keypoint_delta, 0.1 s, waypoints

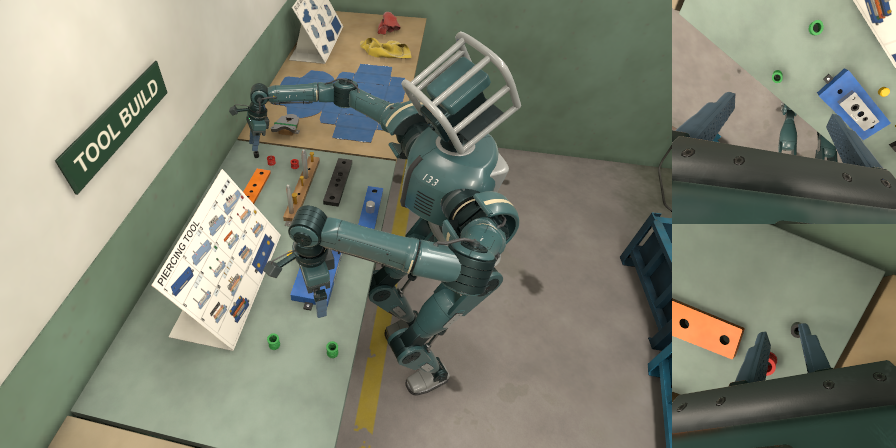R -330 1049 1373, -24 97 -9, -35 1 94, 35. L -62 825 560, 0 100 0, -30 0 96, 110. Base. Camera 1122, -1 74 67, 100 2 0

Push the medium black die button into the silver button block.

R497518515498500502498500502 L500501500 B500500500
